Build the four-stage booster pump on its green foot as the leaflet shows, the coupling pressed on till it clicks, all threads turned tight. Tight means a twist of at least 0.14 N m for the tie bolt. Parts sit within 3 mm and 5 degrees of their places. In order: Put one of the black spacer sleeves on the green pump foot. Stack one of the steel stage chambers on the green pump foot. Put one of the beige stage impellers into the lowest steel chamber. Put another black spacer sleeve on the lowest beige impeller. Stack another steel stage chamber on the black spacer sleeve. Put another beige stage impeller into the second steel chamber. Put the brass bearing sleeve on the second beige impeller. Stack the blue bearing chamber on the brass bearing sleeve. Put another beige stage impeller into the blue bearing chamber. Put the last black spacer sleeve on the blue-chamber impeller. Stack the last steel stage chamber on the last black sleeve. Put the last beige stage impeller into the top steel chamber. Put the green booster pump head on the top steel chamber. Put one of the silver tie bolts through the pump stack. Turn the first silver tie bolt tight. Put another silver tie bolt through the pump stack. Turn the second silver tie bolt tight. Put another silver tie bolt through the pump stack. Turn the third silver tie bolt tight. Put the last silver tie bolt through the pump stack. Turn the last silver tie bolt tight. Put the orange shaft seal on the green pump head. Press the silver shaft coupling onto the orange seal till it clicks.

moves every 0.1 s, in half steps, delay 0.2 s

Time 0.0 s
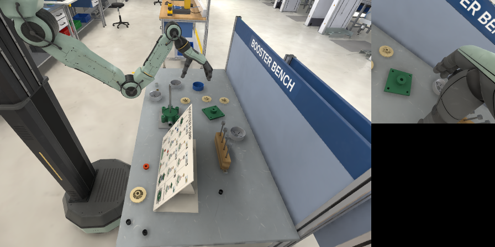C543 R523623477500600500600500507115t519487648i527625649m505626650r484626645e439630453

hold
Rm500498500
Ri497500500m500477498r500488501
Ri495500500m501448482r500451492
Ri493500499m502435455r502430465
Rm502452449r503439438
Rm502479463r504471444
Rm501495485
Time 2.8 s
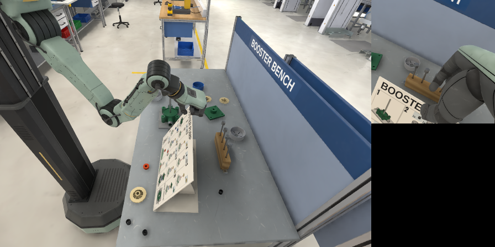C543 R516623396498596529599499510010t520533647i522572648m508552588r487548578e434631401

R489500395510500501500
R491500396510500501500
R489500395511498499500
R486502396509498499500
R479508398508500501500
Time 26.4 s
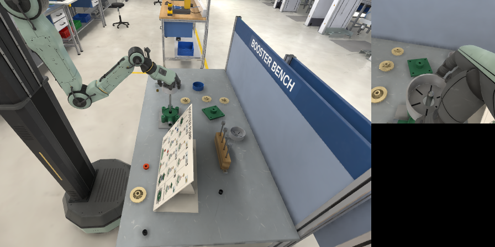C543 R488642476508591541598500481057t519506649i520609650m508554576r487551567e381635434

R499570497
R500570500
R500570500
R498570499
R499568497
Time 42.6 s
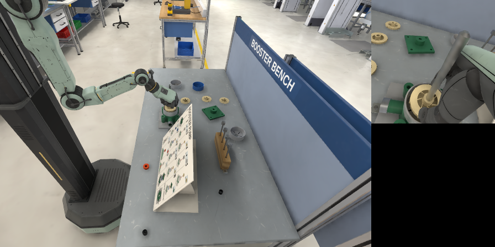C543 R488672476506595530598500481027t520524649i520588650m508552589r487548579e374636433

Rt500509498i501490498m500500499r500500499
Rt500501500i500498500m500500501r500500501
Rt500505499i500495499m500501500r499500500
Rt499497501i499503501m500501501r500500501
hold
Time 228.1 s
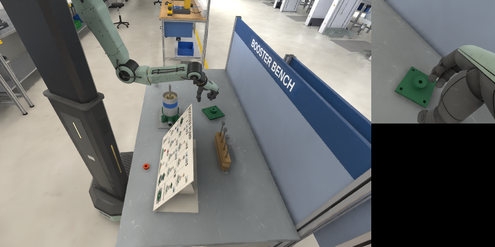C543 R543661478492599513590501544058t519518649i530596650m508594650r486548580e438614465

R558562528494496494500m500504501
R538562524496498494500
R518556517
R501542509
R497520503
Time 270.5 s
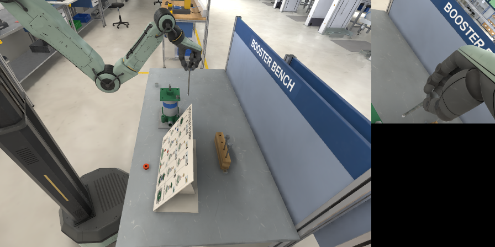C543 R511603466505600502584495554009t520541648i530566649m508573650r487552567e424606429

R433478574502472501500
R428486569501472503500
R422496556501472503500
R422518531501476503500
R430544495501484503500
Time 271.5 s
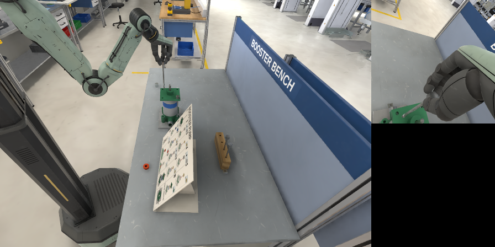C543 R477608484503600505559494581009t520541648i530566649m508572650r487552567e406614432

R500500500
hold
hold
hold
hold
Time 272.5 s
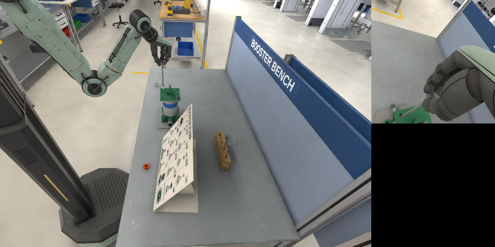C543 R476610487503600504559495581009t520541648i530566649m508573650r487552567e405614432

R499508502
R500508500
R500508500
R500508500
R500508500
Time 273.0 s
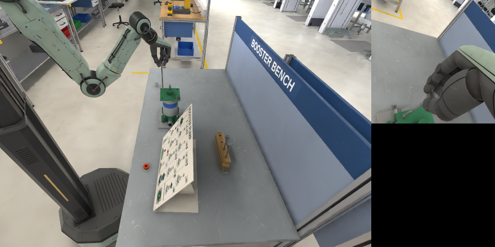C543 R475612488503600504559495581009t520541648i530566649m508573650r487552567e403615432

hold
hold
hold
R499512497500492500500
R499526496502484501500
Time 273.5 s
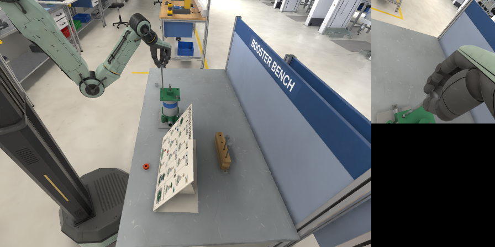C543 R475613488503600504559495581009t520541648i530566649m508573650r487552567e402615432

R499538496502482501500
R499546496503482499500
R499556496503482499500
R499560496502482501500
R499560497502482501500t501513496m499490496
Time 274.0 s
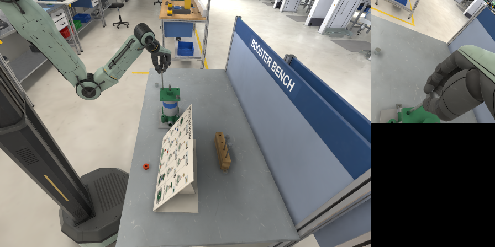C543 R475623487502600506546494588009t520541648i530566649m508573650r487552567e399617429

R501560498502482501500
R501556498502482501500
R501552498501484498500
R498542499501490498500
R498530499
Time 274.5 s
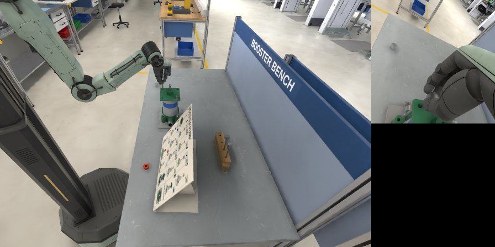C543 R475639487500600507530493595009t520541648i530566649m508572650r487552567e396618426

R500520500
R500516500
R500514500
R500512500
R500510500
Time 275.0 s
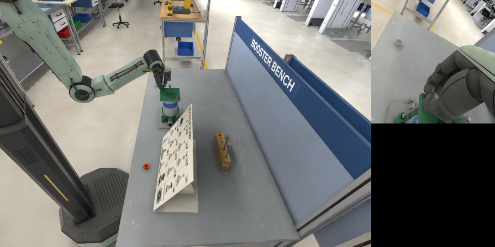C543 R475646487501600508527492596009t520541648i530566649m508572650r487552567e394618425

R500508500
hold
hold
R498504499496500499500t500506498i500498499m500495497
R497504501492500493500t500499500i500499500m500499500
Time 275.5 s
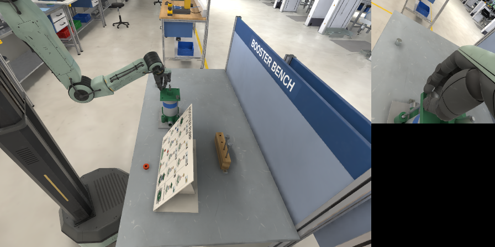C543 R475648487501600508527492596008t520542648i530566649m508572650r487552567e393618425

R497504503491500490500i500501500m500501500
R497502503489500490500
R497502503487500487500t500499500i500502500m500501500
R497500503489500488500i500502500m500501500
R499498504494500492500t500495500i500506500m500505500r500500501
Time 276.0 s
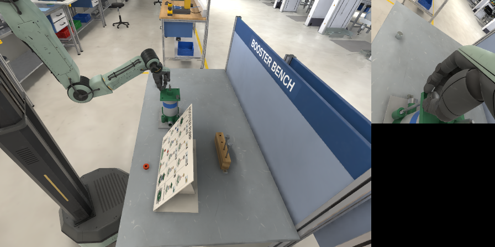C543 R475649487507600501527497596011t520540648i530567649m508574650r487552567e391619426

Rt499493500i500509500r500498506
R500500500i500508501r500497508
Rt500497501i500505501r500497508
Rt500500501i500502501r500499506
Ri500501500r500500504
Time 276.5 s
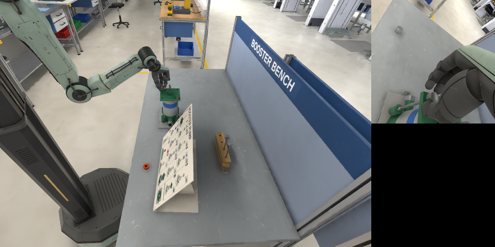C543 R475649487514599496527500596026t519533648i530577650m508579650r487549574e389619426

R499498510r500500503
R497494527
R498494537
R504496537
R517498531
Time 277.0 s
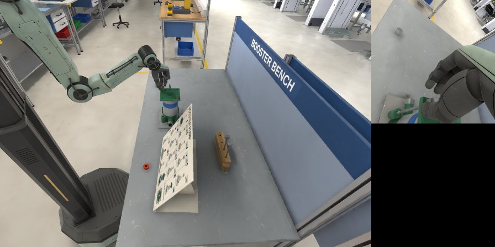C543 R474648491513599496527500596029t519530649i530578650m508579650r487548579e390619427

R531500521t497507498
R537500504
R537500485t492503499
R521502469500500500500t493499500
R502500463t495496501
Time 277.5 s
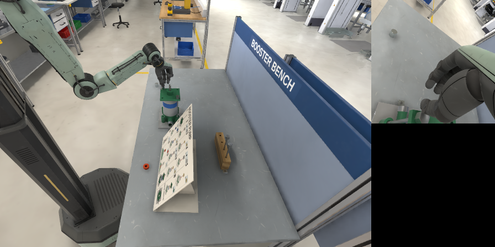C543 R479648497513599496527500596021t522538647i530578650m508579650r487548580e395617430

R486500468t498494501
R471502480t501493502
R466504495t503493502
R468504513t507495502
R478502526t509499501
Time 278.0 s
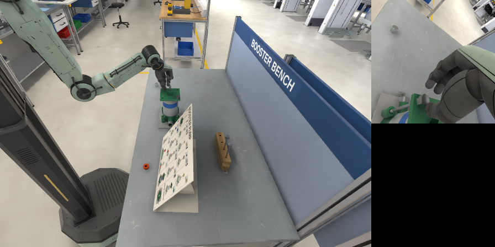C543 R479648490514599496527500596024t512536647i530578650m508579650r487548580e393618428

R494500536t509504500
R514500534t506508499
R528500522t502510498
R535500503t498510498
R535500484t494506498
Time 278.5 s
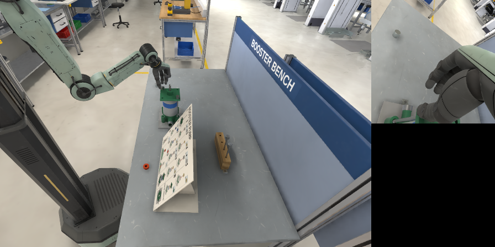C543 R476648496513599496527500596031t526529650i530578650m508579650r487548580e392618429

R523500470t492501499
R506500464t493496501
R486502468t495492502
R472504478t498490503
R464504494t501489503
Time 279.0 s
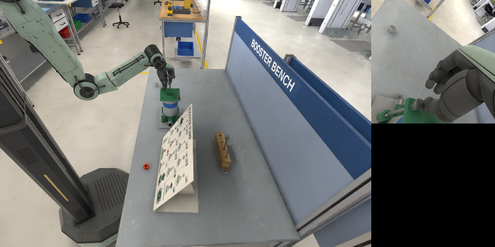C543 R481648492514599497527500596017t517542646i530578650m508579650r487548580e396617429

R465504511t506490503
R475504525t509496501
R494502536t510502500
R514502534t507506499
R528500522t503510499
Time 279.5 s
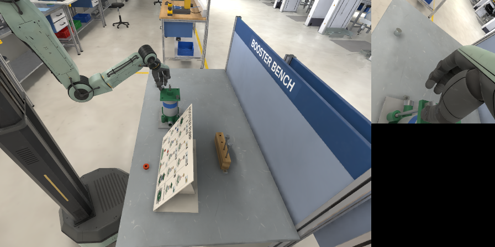C543 R474648492513599496527500596036t518524650i530578650m508579650r487548580e391619427

R535500503t499511498
R535500484t494509499
R525500470t491503499
R508502463t491497501
R489504465t493492502
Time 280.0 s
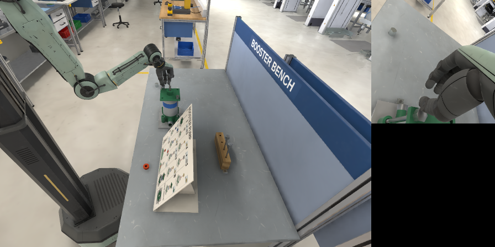C543 R480648495513599496528500596018t526541647i530578650m508579650r487548580e396617430

R470504475t496489502
R462504494t500488502
R464502513t505490502
R476502528t508496502
R496502537t509502501
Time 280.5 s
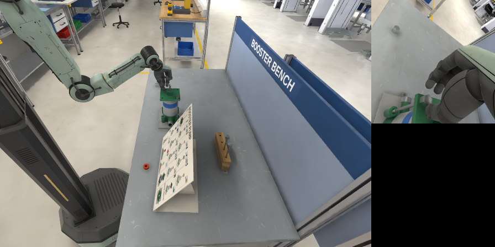C543 R476649490514599496527500596030t511530648i530578650m508579650r487548580e392619427

R514502532t507507500
R529500520t504511499
R537500504t499512498
R536500487t494512498
R529502472
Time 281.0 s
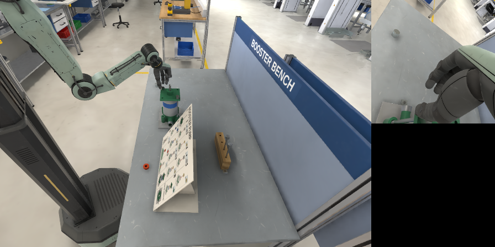C543 R477649496513599496528501596032t530528650i530578650m508579650r487548580e393618430

R511502461t489499500
R489502463t491493501
R468502475t494490502
R460502493t499489502
R463502515t504490502
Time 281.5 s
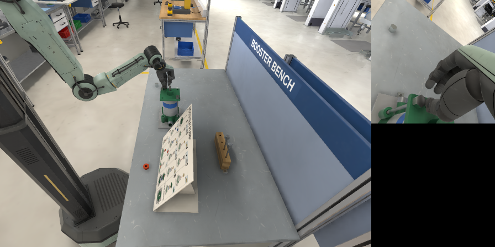C543 R480648490514599496528500596018t515542646i530578650m508579650r487548580e395618428

R477504530t508495501
R495504539t510501501
R514502534t508507500
R530500525t505512499
R537500508t500517498
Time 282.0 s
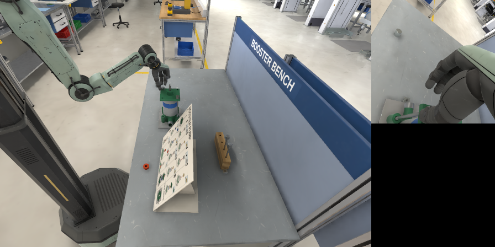C543 R474649494513599496527500596039t520521650i530578650m508579650r487548580e391619428

R541500491t495520497
R533502477t493523497
R521502469t487522497
R506502468t483520497
R494502475t480515497
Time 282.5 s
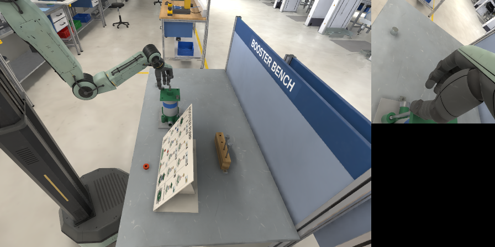C543 R478649493512599496528501596031t539529649i530578650m508579650r487548580e396617430

R486500491t478509498
R484498511t479503498
R491496527t476501498
R505496535t480501497
R521496532t483503497
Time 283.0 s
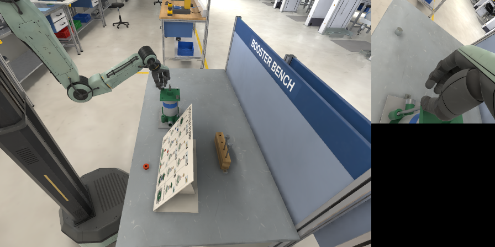C543 R474649491513599496528500596019t523540647i530578650m508579650r487548580e390619427

R538496524t486507496
R550498508
R554498491t484516495
R547500474t480519494
R536502462t476520494
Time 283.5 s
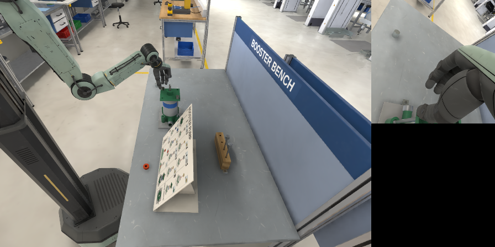C543 R476649496512599496529501596035t526525650i530578650m508579650r487548580e394618430

R517502461
R495500465t471510496
R488498473t470503497
Rt471496498
Rt473490499
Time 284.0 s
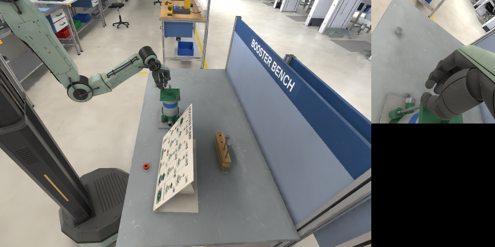C543 R474649489512599496528500596011t525549645i530578650m508579650r487548580e391619427

R515496492t474487500
R517496493t475484500
R520490492t477483500
R514482496t487491498
R501488503t515497503
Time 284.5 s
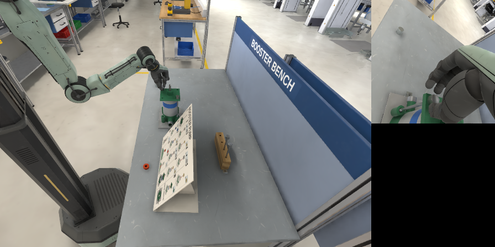C543 R474648488513599496528500596023t500536646i530578650m508579650r487548580e389619426

R494508504t521502503
R495516503t521503503
R498510499t511503501
hold
R503500497
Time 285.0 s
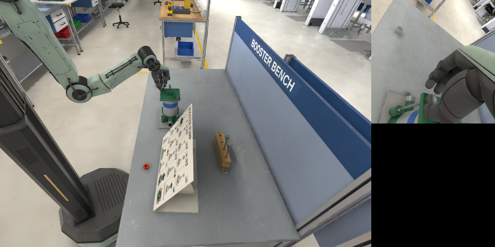C543 R474649488513599496527500596027t517533648i530578650m508579650r487548580e389619426

hold
R501500498504486508500t500498500i500502500m501502500
R503500497511460518500
R507498492513442523500
R509496492507434517500
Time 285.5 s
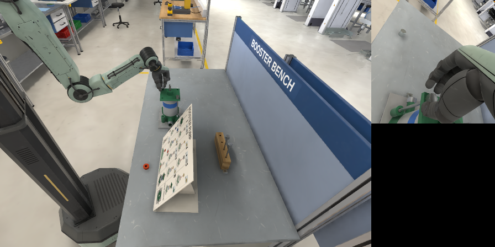C543 R474649488510600499519499598028t519533649i530579650m508580650r487548580e391619426

R506498496502430507500t500501500m500499500
R501498498499428502500t500505499i500498500m499497499r500500499
R499498497500436500500t501513497i500494499m499494498r500501497
R501502498500458500500t502523493i499489497m499489496r500500496
R503504499499478502500t502523492i499488496m500489496
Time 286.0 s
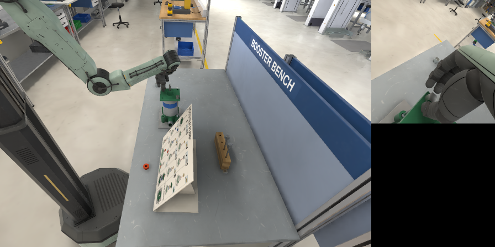C543 R475648486498600505457495590025t520535648i530579650m508579650r487548579e412612431

R500502500t504532486i498486495m499486494r500500497
R497502503500498500500t504534484i498488495m499484493r500500497
Rt503532484m499483492r500500497
R496500505500510500500t503534484i498489496m500481492r500501497
R497502508500542500500t503534483i499489496m500480491r500501497
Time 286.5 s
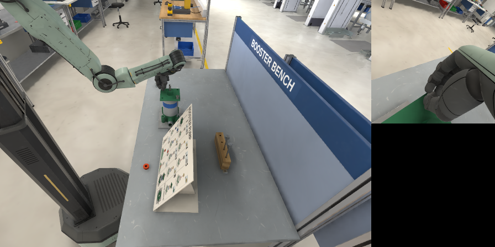C543 R475649485497600505444495583006t522546646i529567646m507574648r487549574e418608434

R496502507500566500500r500501497
R496502507500560500500t501535483m500480491r500501497
R497502508500546500500t501536482i499493498m500477490
R497502508500540500500
R497502508500538500500i499495499m498476489r500502499
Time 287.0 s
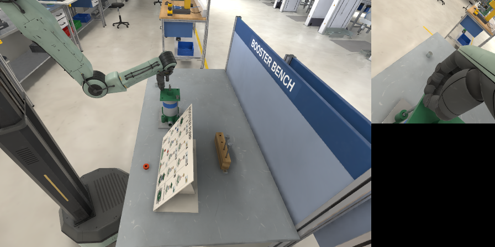C543 R475649486499600505481495598002t523546646i529561645m508574649r487550569e408614430

R497504508500538500500
R499504508500536500500
R502502507500528500500t501536482i498490496m505478489
R504502508501522498500t500536482m506478489
R504502508501516498500
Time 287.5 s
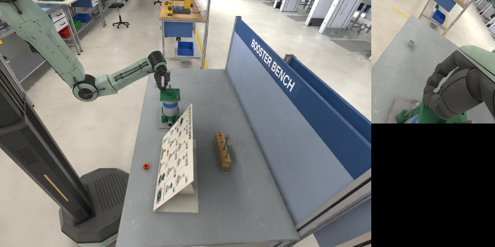C543 R474649486500600505514495599000t523548646i530561646m500570648r487552568e398617427

R502502507500512500500t498525489i498494497m503483492
R498504506t498508497i499499499m493492496
Rt498502499i500502500m491497498
Rt500501499m496499498
Ri501502500m498500499
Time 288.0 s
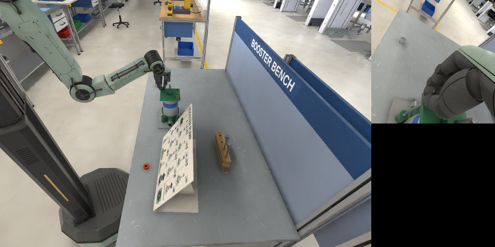C543 R474649487501600505524495597002t522545647i529560646m504572650r487552568e394618426

Rt500502499i500502501m499501500
Rt499497500i501508502m499505501r500499502
Rt497491500i502515503m502508501r500498505
Rt496489501i501519503m504508501r500497508
Ri500512502m506504500r500497508
